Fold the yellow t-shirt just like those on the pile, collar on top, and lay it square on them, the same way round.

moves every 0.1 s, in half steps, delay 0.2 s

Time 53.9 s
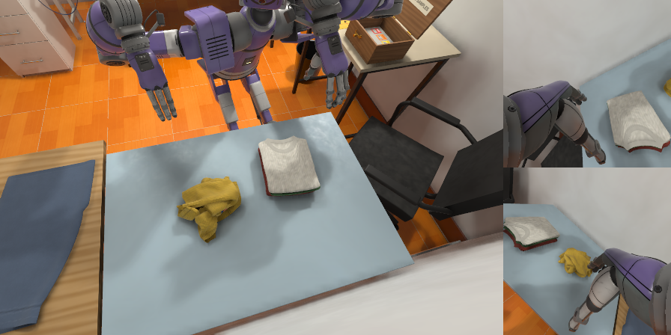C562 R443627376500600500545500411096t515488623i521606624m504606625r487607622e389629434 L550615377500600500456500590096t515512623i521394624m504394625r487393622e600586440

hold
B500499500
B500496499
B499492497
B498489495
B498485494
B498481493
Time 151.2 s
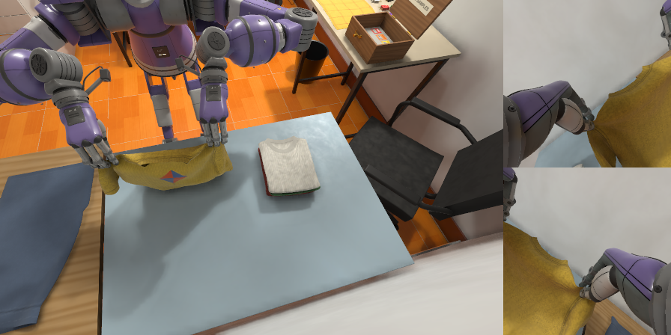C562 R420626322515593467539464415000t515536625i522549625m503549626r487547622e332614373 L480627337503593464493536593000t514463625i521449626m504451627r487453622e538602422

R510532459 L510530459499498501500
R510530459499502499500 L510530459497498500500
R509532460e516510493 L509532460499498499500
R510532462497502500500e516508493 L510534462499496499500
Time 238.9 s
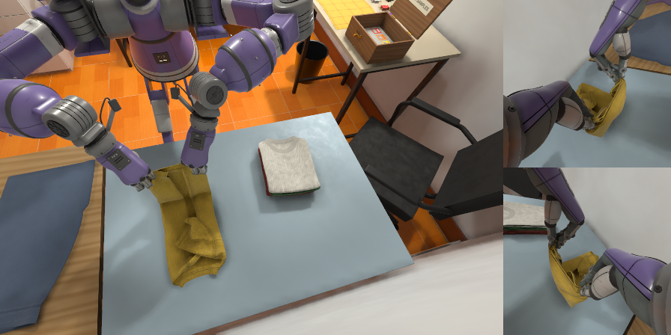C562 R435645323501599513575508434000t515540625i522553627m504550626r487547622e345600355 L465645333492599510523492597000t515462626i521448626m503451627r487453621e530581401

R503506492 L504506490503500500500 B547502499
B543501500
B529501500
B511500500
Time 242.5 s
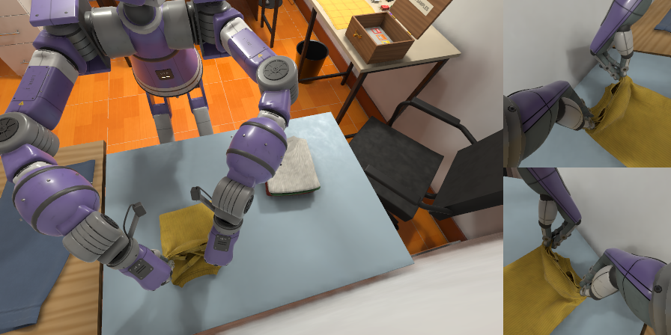C562 R451665270497598521569517429000t515540625i522553627m504550626r487547622e381610328 L482665280491598519518483597000t515462626i521448626m503451627r487453621e518599362

R506536480 L507536482501494499500
R507538482500504500500 L506538483501494499500
R506536483500506500500 L504538484500496500500
R504530487 L504530487500496500500
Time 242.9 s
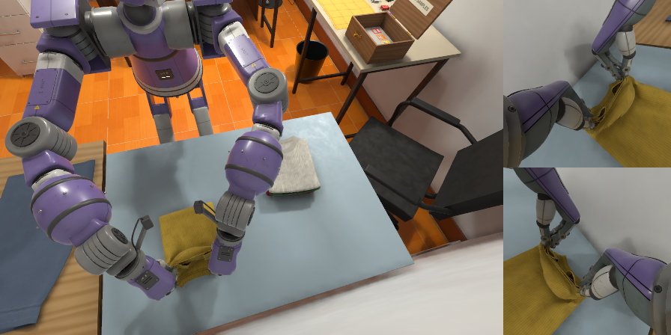C562 R452673266497598522567518428000t515540625i522553627m504550626r487547622e389614328 L483673276491597520515481597000t515462626i521448626m503451627r487453621e513605359

R503522492501502501500 L503522492
R501512496500502500500 L501512496
hold
L500500500
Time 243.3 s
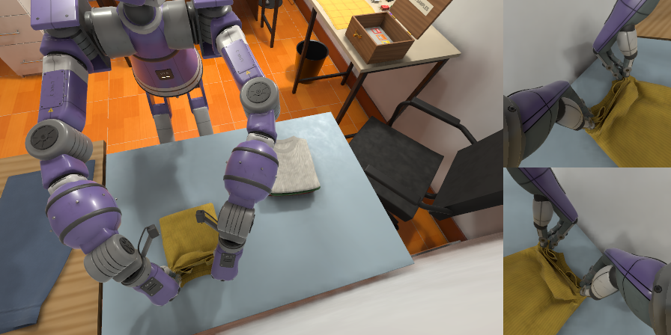C562 R453678264497597522565519426000t515540625i522553627m504550626r487547622e395616329 L484678274490597520513481597000t515462626i521448626m503451627r487453621e509609358

hold
hold
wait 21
R500502494503502503500 L503502494503498500500
R497504489504504504500 L506504492507496499500
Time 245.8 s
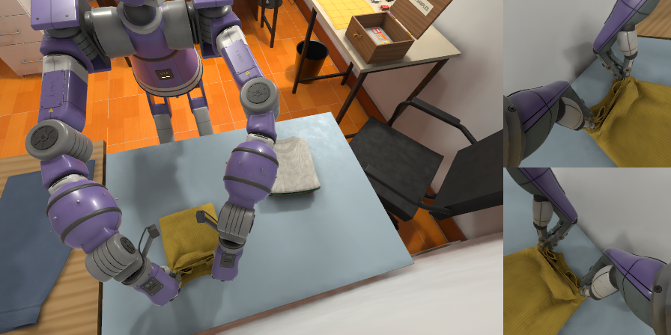C562 R453678264497598522565519426000t515540625i522553627m504550626r487547622e394616329 L484678274490597520513481597000t515462626i521448626m503451627r487453621e510609358

R500504486504504504500 L507508490508496500500
R497506491504504504500 L507508490507496499500
hold
R497502500501502501500
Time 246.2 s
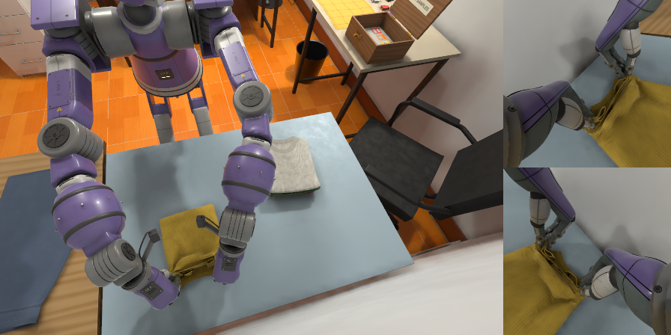C562 R453679262495597525562522425000t515540625i522553627m504550626r487547622e406615331 L485679272490596524511477597000t515462626i521448626m503451627r487453621e502612355

R499500499
hold
hold
hold
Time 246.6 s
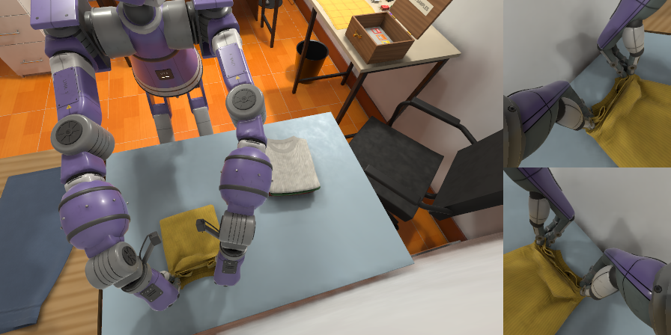C562 R452679262495596526561524425000t515540625i522553627m504550626r487547622e409615332 L485679272490596525510476597000t515462626i521448626m503451627r487453621e501612355

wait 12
R500498500t501510497i499493498m500499499r500503500 L500498500t501486496i500507498m501502498r500497501
Rt500500499i499503499m500507500r500511501e518496504 Lt500498498i500495500m501493499r499489501
R500496500t500490499i499511499m500513500r500515501 L500498500t500508499i500488500m501487500r500486501
R500498500t500487500i499513500m500513500r500517501 Lt500511498i500487500m501485499r500485500
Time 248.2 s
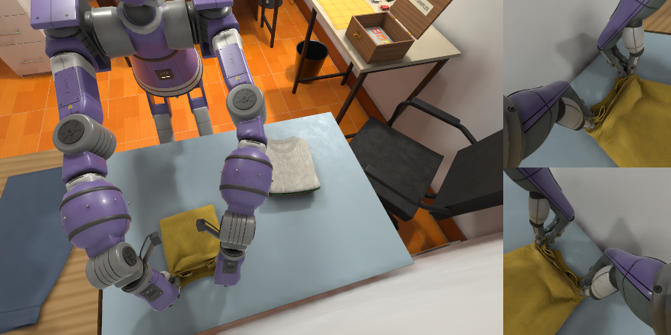C562 R452679261495596526561524425000t515540625i522554627m504551625r487549622e410614333 L485679272491596525510476597000t515462626i521448626m503450627r487452622e501612355

Rt500488500i500511499m500510500r500511499e510500502 L500500500t500512499i500490498m501488499r501489499
Rt500494500i500504499r500505499 Lt500506499i500494498m500494499
Li500498499
L500498500i500499500
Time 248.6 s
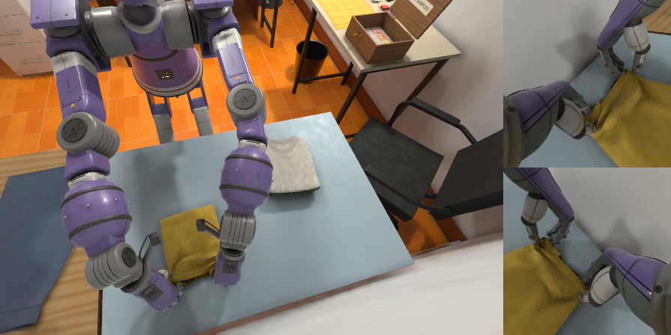C562 R452679261494596526561524425023t515528625i521566626m504565625r487566622e412614333 L485679272491596525510476597022t515472624i521435626m504434625r487435621e501612355

R500500500
hold
hold
R504498499t500499500i500501500m500501500r500501500 L499498499499498501500r500501500
R508496500499500499500t500497500i500503500m500503500r500503500 L496496496499496501500t500501500i500499500r500500501
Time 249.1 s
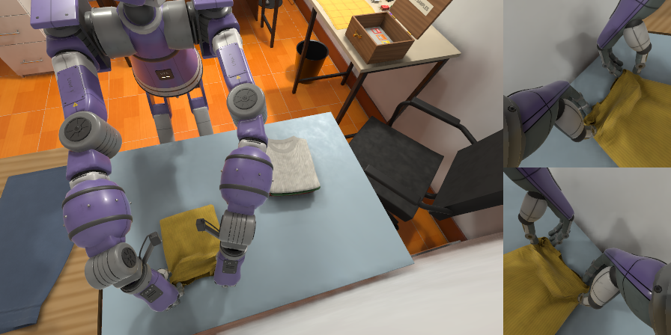C562 R452679261494596526561524425024t515527624i521566625m504566625r487567622e412614333 L485679272491596525510476597025t515473624i521434625m504433625r487433621e502611355

R511496497499502499500i500503500m500503500r500504500e486500497 L494496494497496500500t500502500i500498500m500498500r500498501
R514496497497502497500i500503500e479502493 L493496493497496500500t500504500i500496500m500497500r500496500
R511498497497504497500t500496500i500504500m500503500r500503500e476502496 L494496494497494500500t500505500i500495500m500495500r500494500
R511496500497504497500t500497500i500503500e477502494 L494496494496494501500t500503500i500497500m500497500r500496500
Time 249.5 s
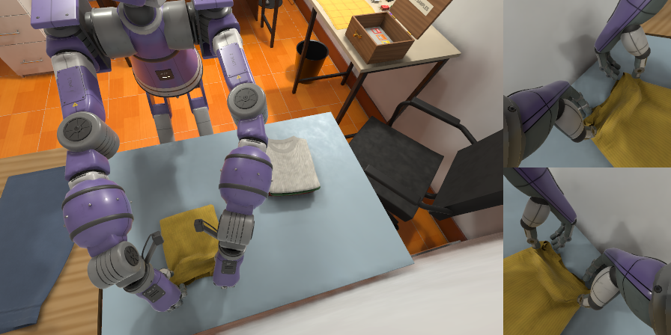C562 R455678261496597525561522424030t515524624i521569625m504569625r487570622e410614332 L484678271489597523507477597028t515475624i521432625m504431625r487432622e502611355

R506500500496502499500t500495500i500504500m500505500r500504500 L497500497494494500500t500505500i500495500m500495500r500495500
R504500499496502499500t500498500i500502500m500503500r500502500 L499502499494494500500t500503500i500497500m500497500r500497500
R500502500496504496500t500495500i500505500m500506500r500506500 L500502500494494500500t500506500i500495500m500494500r500495500e514488500
R500504503496506496500t500498500i500502500m500502500r500502500 L500504500494492500500t500503500i500498500m500498500r500498500
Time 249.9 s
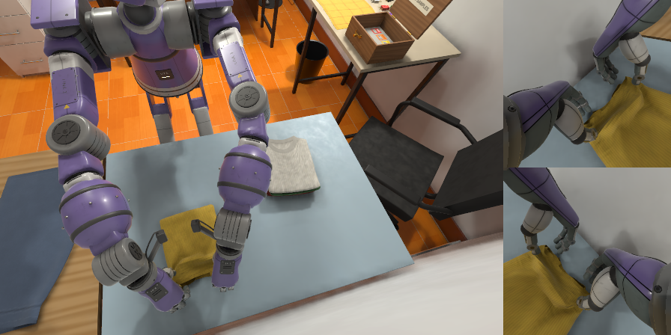C562 R456678261498597522559519422039t515520624i521574625m504574625r487574622e405615331 L483678270488597519503481598039t515480624i521426625m504426625r487426622e504610356

R497506503497504497500t500495500i500505500m500504500r500505500 L499504501497492500500t500505500i500496500m500496500r500496500
R500506503497502497500 L500506503497496500500i500497500r500497500
R501504501499502499500
hold
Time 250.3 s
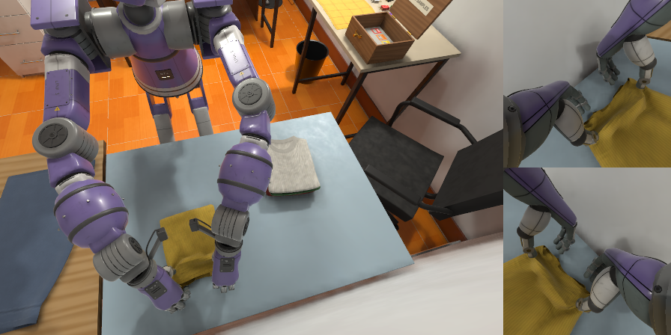C562 R456679261501598519557516420048t515516624i521579625m504578625r487579622e398616329 L483679270487598516498484599048t515485624i521422625m504422625r487421622e506608357

hold
hold
R500502500 L499502501
R500506500 L500506500
R500510500 L500510500500498500500
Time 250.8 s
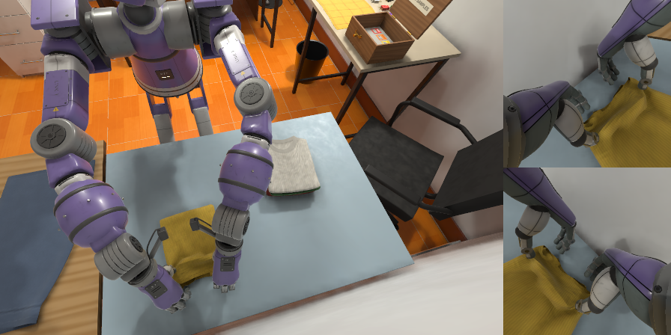C562 R456679261501598519557515419049t515515624i521579625m504579625r487580622e398616330 L483679270487598515498484599050t515486624i521421625m504421625r487421622e507608357

R500512500 L499512501
R499512501 L500512503
R500512503 L501512501
R500512500 L500514500
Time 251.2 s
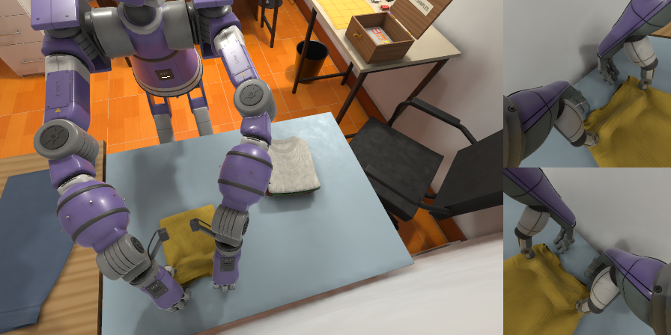C562 R456681261501598519557515419049t515515624i521579625m504579625r487580622e398617330 L483681270487598515497484599050t515486624i521421625m504421625r487421622e507609357

R500512500 L497512500
R501510501 L500510500
R500508503 L501508501
R500504500
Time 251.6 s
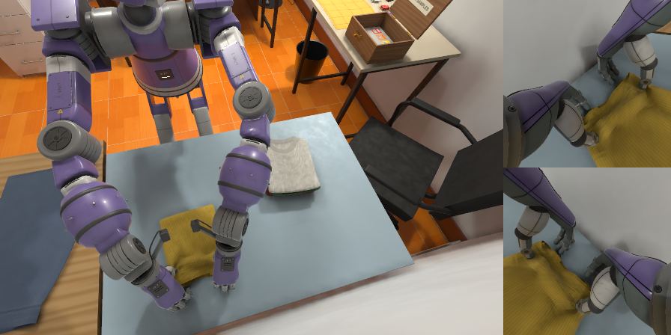C562 R456684261501598519557515419049t515515624i521579625m504579625r487580622e399618330 L483684270487598515497484599050t515486624i521421625m504421625r487421622e506611357

hold
hold
Lt500500501m500499501
R500502500t500502500i500498500m500499500r500498500 L501504501503500500500t500498500i500502500m500501500r500502500
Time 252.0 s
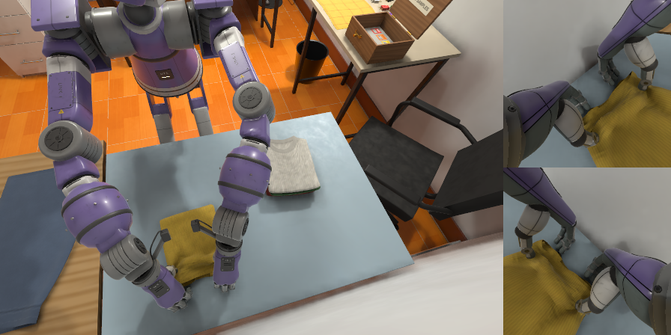C562 R456684262501598519557515419049t515515624i521579625m504579625r487580622e399619330 L483684270487598515497485599050t515486624i521421625m504421625r487421622e506611357

R499502501t501505500r500494500 L500504503506500500500t500494500r500506500
R497502503t501510499i500496500m500497499 L501504504510500502500t500490499i500504500m500502500
R496502504t501513498i500494499m500496499r500496500 L500504506510500502500t501487498i500506499m500503500
R499502504t500508499i500496500r500497500 L499504507t501488498i500507499m500504500r500503500
R499500504501500501500t500509499i499494500m500496500r500497500 L499504507506500500500t501491498i500507499m500504500r500503500
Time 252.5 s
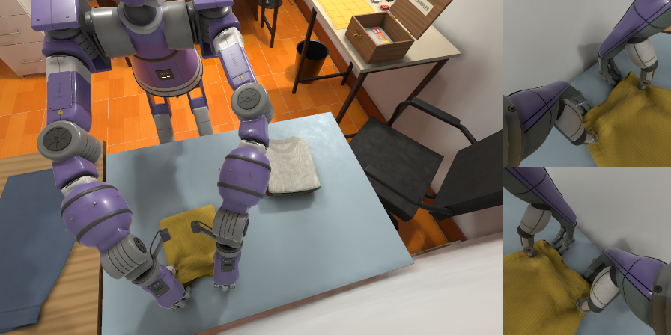C562 R456684262501598519557515419040t515521624i521576625m504577625r487575622e397619330 L483684271487597519497481598041t515479624i521424625m504423624r487426622e504612356

R497500503t500507499i499495500m500496500r500496500 L500504506506500500500t500493499i500505500m500504500r500504500
R497500503504500501500t500507499i500495499m500496500r500496500 L500504506506500500500i500504500r500504500
R497502503504500501500t500506499i500495499m500495500r500496500 L500504506506500500500t500496500i500504500m500503501r500504500
R499500504503500503500t500505499r500496500 L500502506506500500500t500496500m500503501r500503500
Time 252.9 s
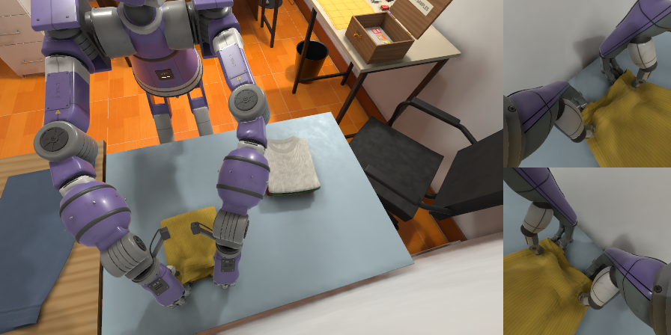C562 R455684263500598520557517419024t516531623i520569625m504572624r487571622e397619330 L483684272487597522497477597023t516468622i521432624m504429624r487430622e503612356

R497500503503500503500t500504499i500496500m500496500 L500502506507502499500t500496499i500504499m500503500r500503500
R497500503506500503500t500504499i500497500m500496499r500497500 L500502506508502500500t500495499i500504499m500503500r500504500
R499502504506500503500i500497500r500497500 L499504504507500501500m500503500
Rt500501500m500497500 L500502503t500499500i500502500
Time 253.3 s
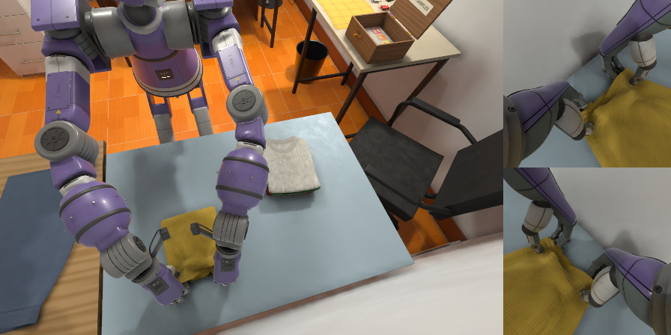C562 R455684264499597523557520420015t516536622i521565624m504568625r487566622e398618330 L483684273487596526498473596015t516465622i521436624m504433624r487434622e500613355

Rt500498501i500500501m500499500r500498500 Lt499502501i500500501r500502500
Rt500497502i500501501m500499501r500498500 Lt499503502
Rt499497501 Lt499504502i500499501r500502500
Rt499498501r500498500 Lm500500501r500502500
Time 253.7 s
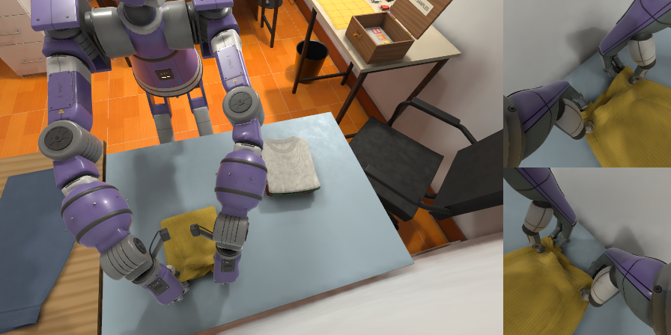C562 R455685264497597525556522420014t516536622i521564625m504566624r487563622e399618330 L483684274487595528498471596013t516464622i521437624m504435624r487437622e500613355

Rm500499500r500498500 Lr500502500
Rt500498501 Lr500502500
hold
Lt500501500
R499500501501500501500t500499500i500501500r500501500 L499502501506500500500t500502500r500499500
R497500503503500503500t499498500i500499500m500499500r500504500 L500502503508500500500m500501501r500495500
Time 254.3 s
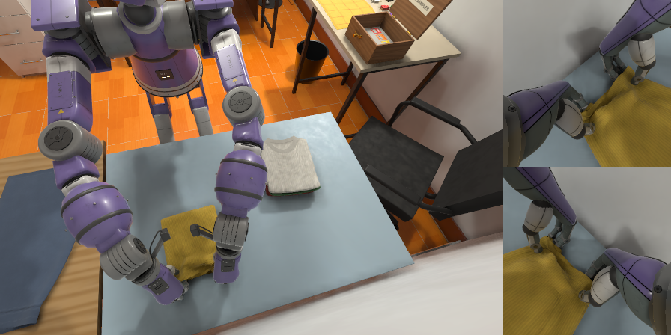C562 R455685264497597525556522420017t516532624i521564625m504565625r487560622e399618330 L483684274487595528498471596016t515467624i521436625m504436625r487441622e500613355

R497502503506500503500 L500504503510500499500t499502501i500500501
R499502501507500504500t499500500m500498500r500500499 L500504506511500500500t500499500i500501500m500499500r500501500
R500500500507500507500t500501500m500499500r500496500 L497504508t500493498i500504499m500500499r500504500
R499500504507500507500t501506499i500498500m500499500e587490526 Lt501487496i500506498m500502499r500505500e482506498
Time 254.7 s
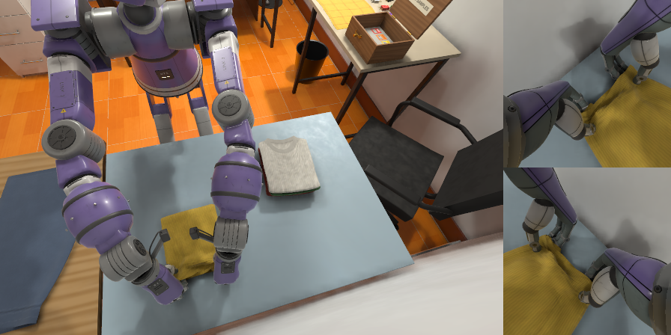C562 R454685265495596529556526421017t515531624i521563625m504564625r487563622e404618331 L483684274487593535498465594017t515469624i521437625m504438625r487437622e489616353

R500502508t501511497i500495499m501497499e568492523 Lt501488497m500502500e487506498
Rt501511497i500494499r500498500e530500510
R497500500500500500500t500509498m500496499
Ri500496499r500498500 Li499504499m500501500r500501500
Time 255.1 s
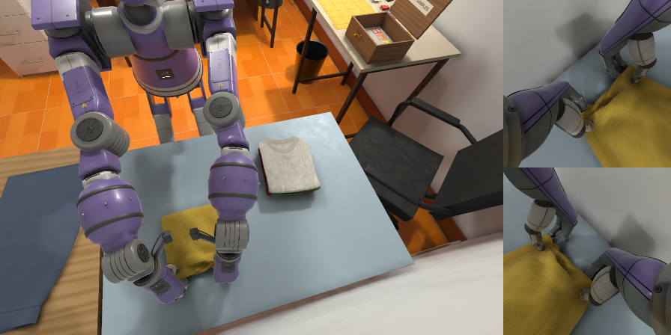C562 R454685266492595532555530422007t516539622i521560625m504562625r487559622e416616335 L483684275487592536498464593005t516460622i521440624m504439624r487442622e486616353

Rt500505499 Lt500496499
Rt500502499i500497499r500498500 Lt500497499i500503499r500501500
Rt500501500i500498500 Lt500499500i500501500
Rt500499500i500499500 Lt500501500m500500501r500501500
Rt499498501m500499500r500499500 Lt500502501i500500501m500499501
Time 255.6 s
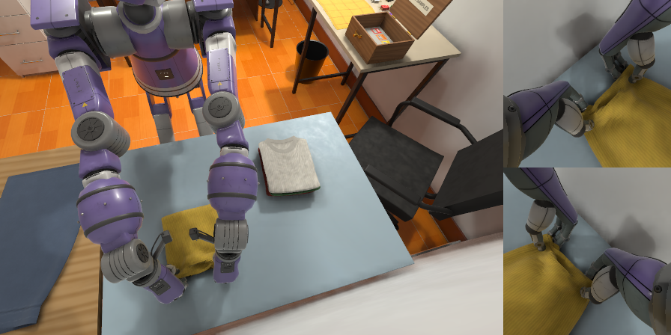C562 R454685266492595532555531422007t516538623i521559625m504560625r487556622e416616335 L483684275487592536498464593007t516462623i521440625m504440624r487443622e487616353

hold
Ri500501500
Rt500499500r500499500 Lm500500501r500501500
R500498497t500503499i500498500m500498500e480504491 L501500499t500497499i500502499m500501500e511498500
R500494494499500499500t500507498i500495499m500497500e441504477 L501496499497500500500t500493498i500504499m500502500e545488503
R499490499496500499500t501511497i500494498m500497499 L500490500494500500500t500490497i500506498m500503499r500501500
R499486504494500497500i500494498m500497499 L501484504492500500500
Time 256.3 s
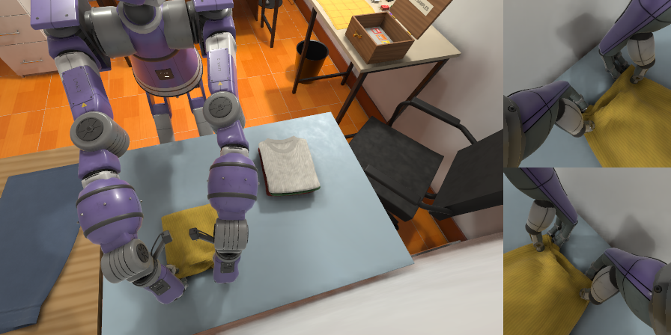C562 R454684266492595532555531422007t516537623i521559625m504559625r487555622e410617333 L483684275487593536498464593007t516463623i521441625m504441625r487444622e491615353

R497482508494500494500t501509497m501497499r500499500 L500480506489500500500t500495499i500503499m500501500
R498480510494500494500 L499480507489500500500t500499500i500502500r500501500
R499482507496500496500t501509497 L499482507489500500500t500498500
R499482507496500496500m500497499 L499480507490500501500r500501500
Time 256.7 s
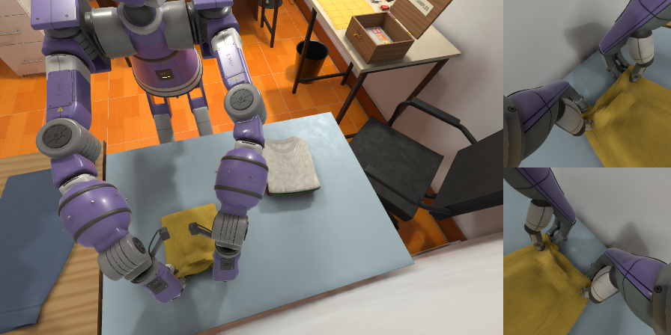C562 R453681266495596528556526421003t516540623i521558625m504558625r487554622e395615329 L483681276487595529498470595004t516461623i521442625m504441625r487445622e505609356

R499482507 L500482508492500500500r500501500
R497482508497500497500i499494498r500499500 L497482508492500500500t500496499i500503499m500502500r500501500
R497482508497500497500 L497482508492500500500
R497482508497500497500 L498482510492500500500r500501500
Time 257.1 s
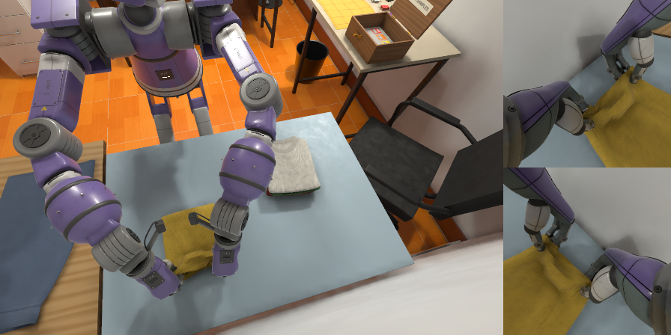C562 R453677268497597525556522420003t516540623i521558625m504558625r487554622e388613328 L482677277487597522498477597004t516461624i521442625m504442625r487446622e512604359

R496482510 L498482510492500500500
R496484510497500497500 L497482511492500500500i499504499
R496484510 L497484511493500501500e517474511
R497488508499500499500 L498488510496500501500e513478510
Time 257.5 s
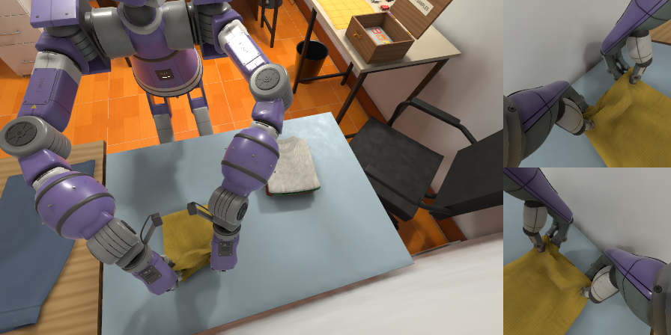C562 R452673270499597523556519420003t516540623i521558625m504558625r487553622e383612328 L482673279487598516498484599004t516461624i521442625m504442625r487447622e518600362

R499492504 L497492506497500500500m500502499e507486507
Le504498504
L500498500
L500500500500500500500
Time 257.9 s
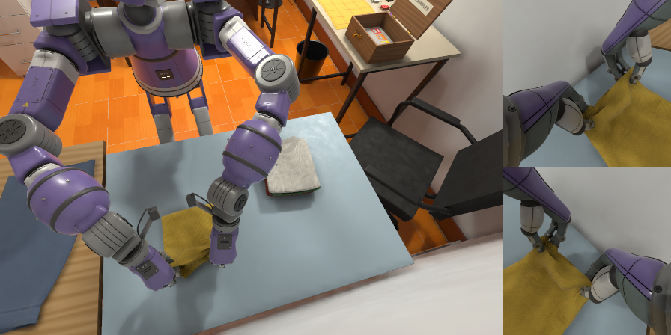C562 R452671271500598521557518420003t516540623i521558625m504558625r487553622e380611328 L481671281487598512498487599004t515461624i521443625m504442625r487447622e519596363

hold
hold
hold
R499494504497500497500 L500492506497500500500
R497484511494500497500 L498484510494502500500
